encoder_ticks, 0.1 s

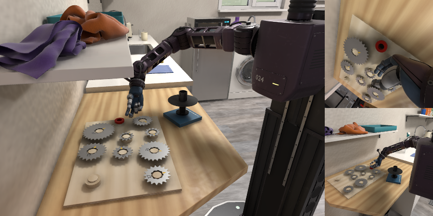R joints 80 75 -105 92 -43 38 -84, 504 -272 963, 43 90 -10, 5 -14 -99, 14, tips 13 26 105, 20 53 105, 5 53 106, -8 34 55, -18 33 50. Torso joints 705. Base. Camera 677 458 1335, -35 -83 -44, -92 40 0
2954,2901,859,3091,1563,2483,1098,14,13,26,105,20,53,105,5,53,106,-8,34,55,-18,33,50,705,0,0,2048

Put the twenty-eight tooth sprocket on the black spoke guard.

2955,2905,859,3096,1562,2481,1098,14,13,26,105,20,53,105,5,53,106,-9,34,55,-18,33,50,705,6,-2,2062
